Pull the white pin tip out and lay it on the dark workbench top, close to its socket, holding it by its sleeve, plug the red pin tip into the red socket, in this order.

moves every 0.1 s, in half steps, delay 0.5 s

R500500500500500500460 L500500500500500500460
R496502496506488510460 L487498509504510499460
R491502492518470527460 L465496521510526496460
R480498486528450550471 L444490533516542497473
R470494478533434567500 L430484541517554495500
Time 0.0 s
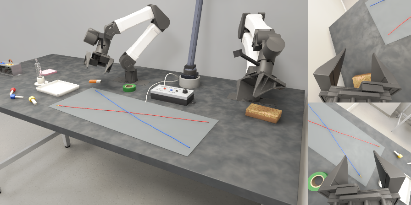C525 R438582508487565425405471490075 L576582438463568437463551578075

R466500477537424574500 L424482546519558494500
R463498477538418579500 L422484551522562494500
R460500476538416579500 L425488554522562494500
R460500476536414577500 L427492557523562496500
R463504477537412572500 L428492561523562496500
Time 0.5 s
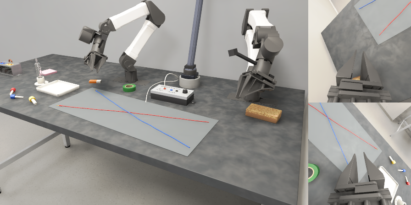C525 R436583507490573433422452460022 L568582443453575453482544588017

R462506475537410569500 L430494562523560496500
R461508474540410563500 L431496564523560496500
R461510474542408562500 L431498567524560497500
R462512475546406558500 L432500568524560497500
R463512477549404553500 L432504571526560499500
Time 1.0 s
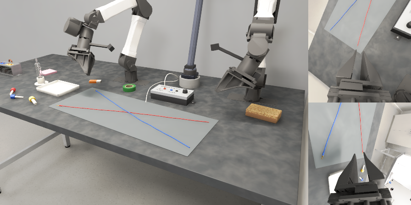C525 R429584503484584448502448415022 L551581455444582492528528592017

R465514475552404547500 L433506575526560499500
R463518477555404544500 L433510581524562500500
R466520477560404540500 L432512587525562502500
R466522477563406535500 L432518589525560502500
R465524475568406531500 L435520590525556502500
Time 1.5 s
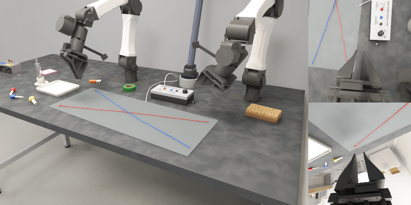C525 R421587498476590465578496437022 L536581469452582531568512573017

R465526475571406526500 L441522587522550504500
R466528474574408520500 L452518572518540503500
R465530472577410517500 L466514555515530502500
R468534473576414513500 L480508534510520502500
R472532474572422511500 L490504519506510500500
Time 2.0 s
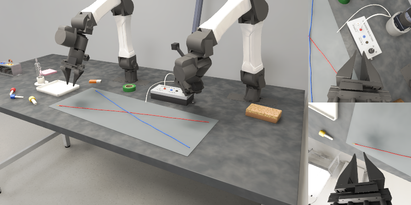C525 R412592493466593487592536517022 L520585488475573564594502535017

R475526474559436509500
R479518473542454508500
R486512478524472506500
R491506484
hold
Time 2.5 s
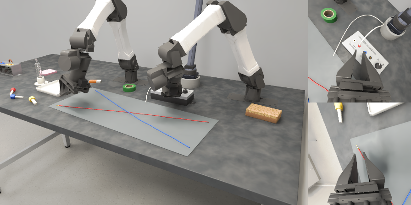C525 R405599488454588514550513586022 L513588499488567574599502514017

hold
hold
R494522500501498499500 L499512514504500499500
R491542508503500495500 L499526523504498499500
R494548508503500492500 L501536531
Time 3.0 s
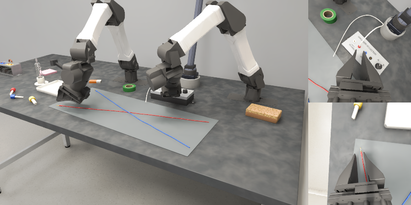C525 R402601486448583520530496595022 L513588499488567574599502514017

R495542512 L501534531
R498534510 L500518530504500499500
R499532508 L497506527503500503500
R501526507504500496500 L498500525503500503500
R502522509 L500496521
L499490514
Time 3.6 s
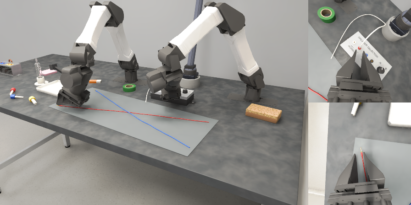C525 R401607486450584520530495595022 L513593503487566574599502515017

R502520509
hold
L498486507502500506500
hold
hold
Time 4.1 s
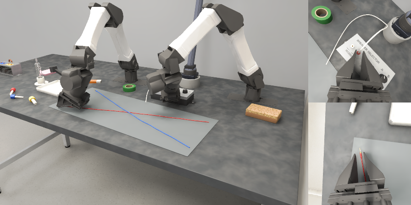C525 R401608486450584520530495595022 L512595507488566574599502515017

hold
R502520509504500496478 L500488506501500504482
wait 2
L500490506501500501500
R500508503500500494500 L498482507502500506500
R497484497496500493500 L494470508505502512500
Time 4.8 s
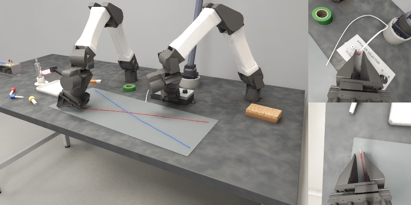C525 R401608486450584521530495595021 L512595507487565574599502515015

R498468494494500490500 L491452511508502515500
R498456494491500487500 L488430513512502516500
R498452491489500488500 L486410515515500516500
R496452493489500488500 L485396516519500518500
R496458493491500487500 L488402516
R497464497492500488500 L497440508505502509500
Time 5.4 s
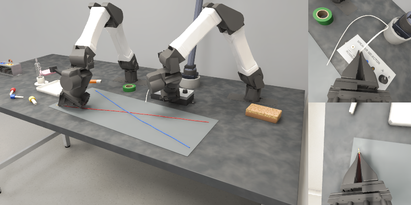C525 R401608487452585521530494595004 L512595507486565574599504515004

R499470499495500491500 L506480500495502497500
R497474500496500493500 L509502495489504494500
L506504495488504495500
L503494497
L499488499
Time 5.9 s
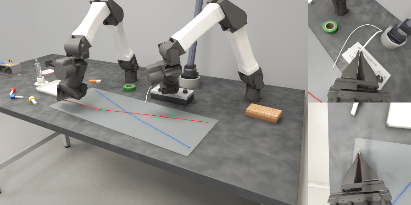C525 R401601486462591517530495595004 L510583508482560578598509516004

hold
hold
hold
R531480499494494490500 L499494511482504497500
R566472503493490480500 L500494524465508496500
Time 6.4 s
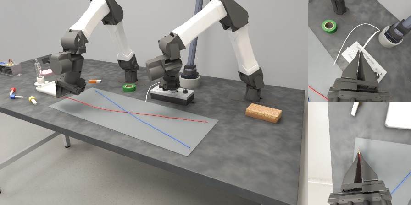C525 R401599486466592517530494595004 L512583507486565575599505514004

R597462513489488470500 L499494535448512495500
R614460517488486462500 L500496540438514496500
R623462522488484457500 L500500543432514499500
R626464522490484455500 L502506544431512500500
R626466522490486455500 L500518545429512501500
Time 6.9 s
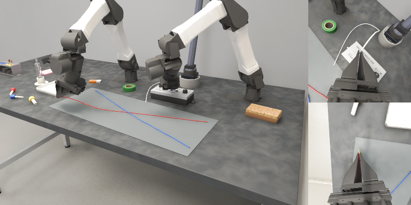C525 R404598486469594515529494596004 L512583508488569571599504513004

R623468522493486456500 L500530545429512501500
R625472523494486454500 L500532545430512506500
R628474523499486453500 L500532545431512510500
R626478522501486453500 L502534544434512513500
R625480520504486453500 L502538544437514516500
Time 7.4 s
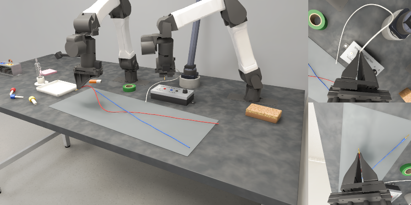C525 R429590489497600503517497598004 L512586517497596529600503499004

R618486513507488454500 L501554537449512515500
R604492506510490457500 L498570525465508512500
R582496502511492467500 L500572516483504507500
R558496499507494478500 L504560504
R534496496502496487500 L503540500
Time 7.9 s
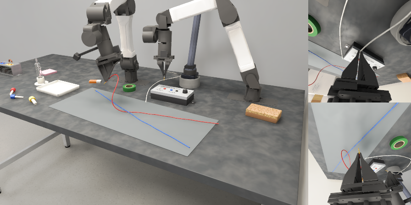C525 R457584493533594503506495600004 L512593527490596475599507487004

hold
hold
hold
hold
hold
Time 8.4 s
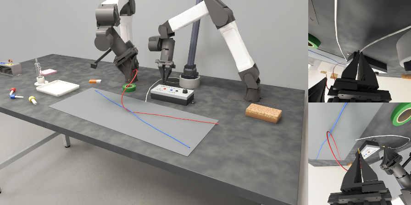C525 R476583495556582511497488599004 L512605532481589458597512480004

L502520496
L502526496496500498500
L503530497
L502526496497500500518
L502524496
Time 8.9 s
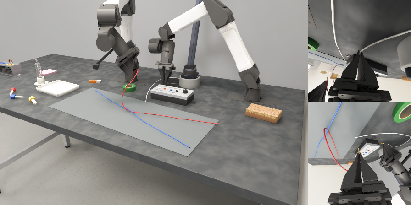C525 R477583495557582511497489599004 L512605532481589458597512480004

hold
hold
hold
hold
L516520491
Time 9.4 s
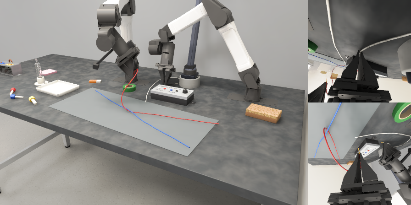C525 R477583495557582511497489599004 L511607532478588458597514480018

L515482492498500494500
L513440494500500497500
L507408493506500498500
L500392494516500500500
L500396473530496495500
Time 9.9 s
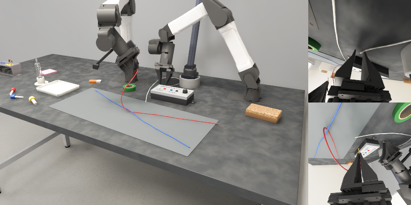C525 R477583495557582511497489599004 L511607532478588458597515480021

L506412447545490487500
L510438424558486484500
R509498498 L512458414566486484500
R530498503499500490500 L517472410570486489500
R552498510497502481500 L521482409571484493500
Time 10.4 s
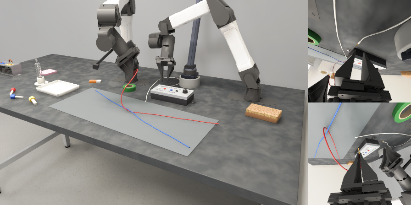C525 R477583495557582511497489599004 L513594530483591461598510480022

R570500521497504476500 L523498408574480496500
R576500526499504474500 L521512409574478499500
R579502526500504473500 L518516412572476506500
R579504526502502472500 L516520416570472510500
R581506528502502472500 L516524422566470514500
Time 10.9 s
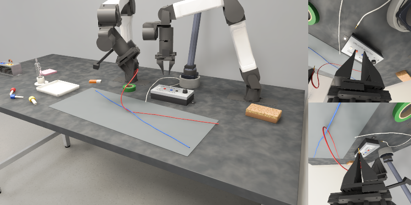C525 R479583495559580511496489599004 L515584512496600508600504496022

R579506526500504473500 L515526433559472515500
R574512523500504476500 L512522447546476513500
R564520521501504477500 L508516464533482511500
R543532515505502485500 L503510479
R525540513507502493500
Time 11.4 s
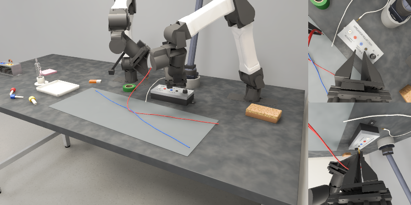C525 R496584500574566510496490599004 L519587491487580559598504517022

R511528506506500498500 L501506499506498500500
R508516506
hold
hold
hold
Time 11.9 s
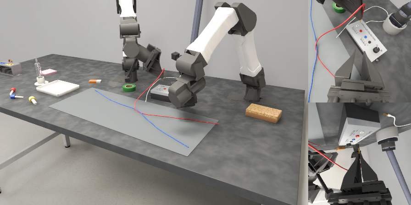C525 R509589505584554509496489599004 L520590481471560575595506532022

R506510500503496497500
R506518500502494496500
R507518499502494496500
R507512499500494494500 L501506499
hold
hold
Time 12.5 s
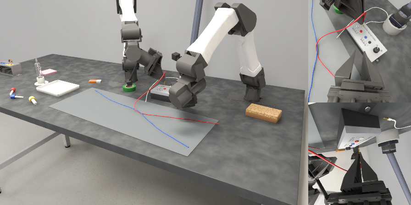C525 R510591505584554510496488599004 L520590481471559575594506532022

hold
hold
hold
R500508500499496501500
R496516498498494504500
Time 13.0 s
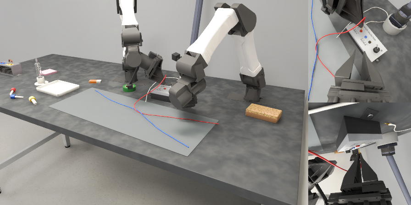C525 R510595505584553513493487599004 L520590481471559575595505532022

R494518500498494504500
R494516500498494504500
hold
hold
hold
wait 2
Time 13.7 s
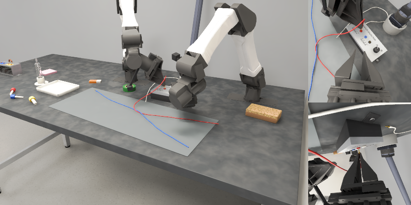C525 R510596505583553515490488599004 L520590481471559575595505532022

hold
R491520502501496507500
R487530506501494510500
R484538512503494513500
R479546519507496517500
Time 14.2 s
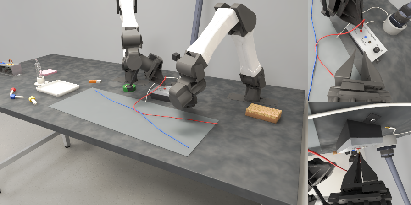C525 R510596505583553515490488599004 L520590481471559575595505532022

R473558524510496520500
R467568529511494525500
R469564528511494525500
R469552522508494525500
R479536516505496517500
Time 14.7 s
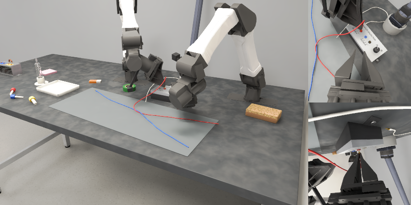C525 R510597505583554516489489599004 L520590481471559575595505532022

R490520506501498510500
R499506499497498503500
R503496492494498500500
R505494490493500498500
R504494489493500498500
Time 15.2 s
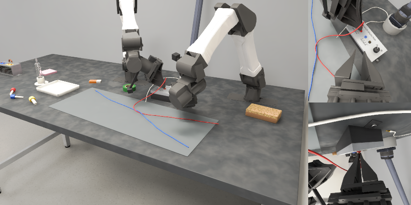C525 R510599505583554516489489599004 L520590481471559575595505532022

R504494489
hold
hold
hold
hold
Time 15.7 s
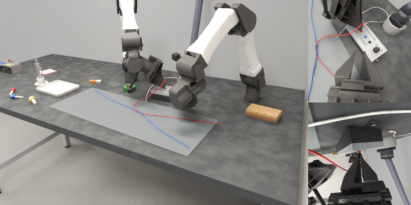C525 R510598505584552516489488599004 L520590481471559575594505532022

hold
hold
hold
hold
hold
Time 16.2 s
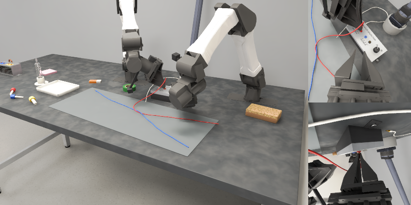C525 R510598505584552516488488599004 L520590481471559575594505532022

hold
hold
hold
hold
hold
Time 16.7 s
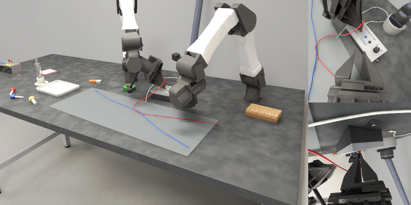C525 R510598505584552516488488599004 L520590481471559575594505532022

hold
hold
hold
hold
hold
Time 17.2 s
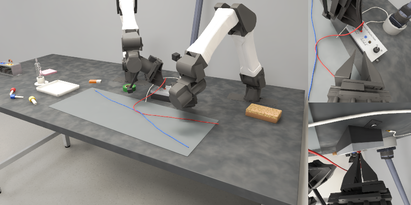C525 R510598505584552516488488599004 L520590481471559575594505532022

hold
hold
hold
hold
hold
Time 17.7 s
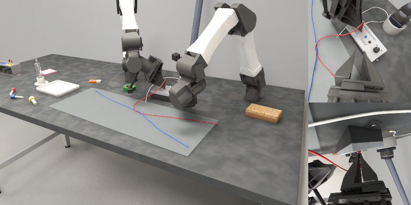C525 R510598505584553516488488599004 L520590481471559575594505532022

hold
hold
hold
hold
hold
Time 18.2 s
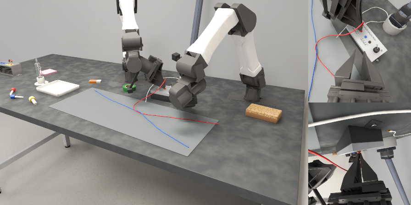C525 R510598505584553516488488599004 L520590481471559575594505532022

hold
hold
hold
hold
hold
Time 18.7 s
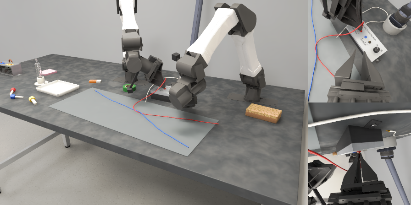C525 R510598505584553516488488599004 L520590481471559575594505532022

hold
hold
hold
hold
hold
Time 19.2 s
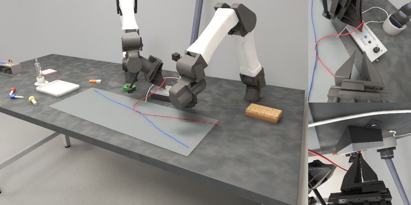C525 R510598505584553516488488599004 L520590481471559575594505532022

hold
hold
hold
hold
R504494489493500498523
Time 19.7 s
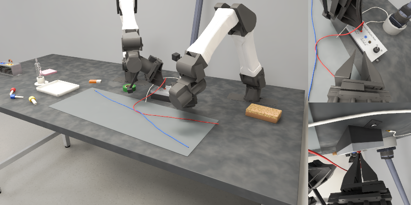C525 R510598505584553516488488599004 L520590481471559575594505532022

hold
hold
hold
R498492491 L502504496
R477488489499500501500 L508500485500500497500
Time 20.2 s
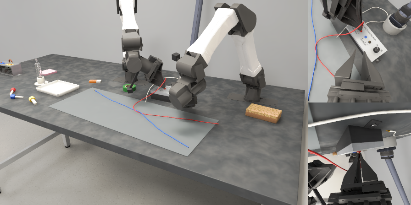C525 R510598505584553516489488599008 L520590481471559575594505532022

R455476489500498506500 L510490472497502497500
R439452485496500514500 L511470464490502501500
R437434489493498519500 L509458462486500502500
R441430494490498522500 L511456467485498498500
R445434495492498521500 L509456474485496495500
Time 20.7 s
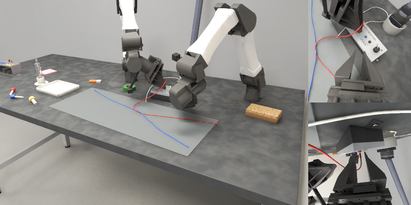C525 R509598504583553516488489599027 L521590481471559575595505532022

R458448497493498519500 L506462479486498496500
R469462498496498514500 L504472486489498499500
L502482490
hold
hold
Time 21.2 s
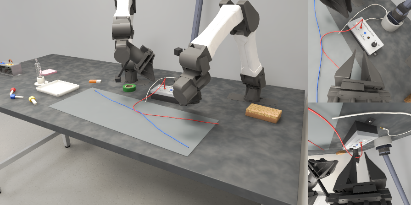C525 R496585502576564514489490599027 L523583474473565570595505532022

hold
hold
hold
hold
hold
